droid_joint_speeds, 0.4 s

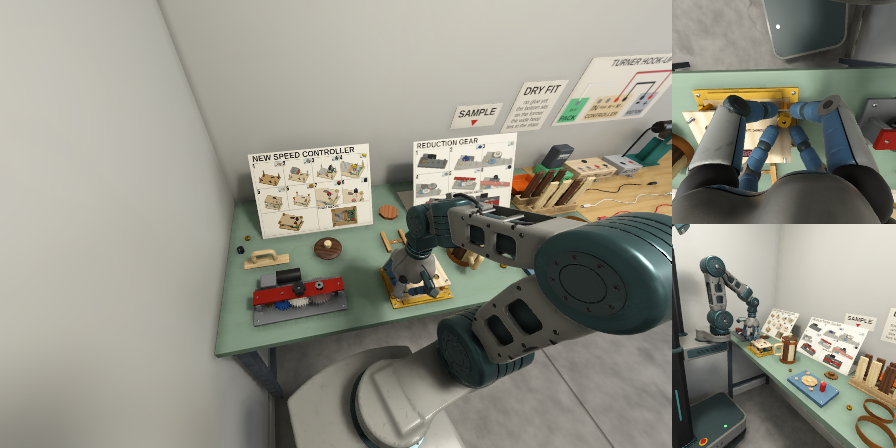R joints 87 -84 -14 144 0 49 -36, 284 -176 80, 0 0 -100, 84 55 0, 30, tips 0 -24 157, 24 0 157, 0 25 157, -24 0 157. Torso joints 576. Base. Camera 15 133 699, 65 -26 -71, -37 -93 0

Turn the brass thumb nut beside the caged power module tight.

[-0.02, -0.01, 0.00, 0.00, 0.02, 0.01, -1.98, 0.81, 0.000, 0.000, 0.000, 0.000, 0.000, 0.000, 0.000, 0.000, 0.000, 0.000, 0.000, 0.000, 0.000, 0.000, 0.000, 0.000]
